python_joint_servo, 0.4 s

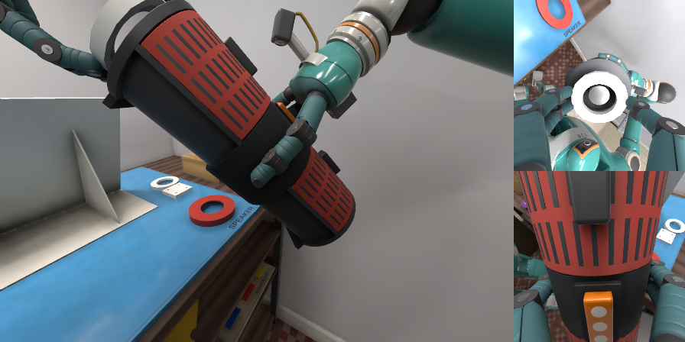R joints 57 52 -35 113 -83 72 -118, 412 -48 1008, -1 70 -72, 100 0 -1, 104, tips 0 -61 146, 12 60 147, -12 60 147. L joints 79 69 -45 112 120 -67 164, 413 72 1134, 1 -71 -71, 22 -69 69, 74, tips 0 47 146, 12 -45 147, -12 -44 147. Torso joints 482. Base. Head -9 23. Camera 200 -15 1074, 91 -15 -39, -16 -99 0
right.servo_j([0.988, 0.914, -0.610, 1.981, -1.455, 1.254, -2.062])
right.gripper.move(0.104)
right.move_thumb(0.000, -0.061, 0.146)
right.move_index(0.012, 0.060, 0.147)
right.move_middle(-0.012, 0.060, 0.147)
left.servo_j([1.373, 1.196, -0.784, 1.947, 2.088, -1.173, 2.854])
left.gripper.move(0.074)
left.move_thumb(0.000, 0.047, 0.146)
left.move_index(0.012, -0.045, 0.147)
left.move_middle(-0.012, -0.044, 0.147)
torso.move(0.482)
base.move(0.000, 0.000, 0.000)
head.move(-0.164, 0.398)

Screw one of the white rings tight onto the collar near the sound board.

right.servo_j([0.992, 0.917, -0.609, 1.982, -1.452, 1.257, -2.059])
right.gripper.move(0.089)
right.move_thumb(0.000, -0.025, 0.145)
right.move_index(0.012, 0.027, 0.147)
right.move_middle(-0.012, 0.028, 0.147)
left.servo_j([1.366, 1.177, -0.801, 1.953, 2.061, -1.153, 2.862])
left.gripper.move(0.059)
left.move_thumb(0.000, 0.030, 0.144)
left.move_index(0.012, -0.031, 0.146)
left.move_middle(-0.012, -0.031, 0.146)
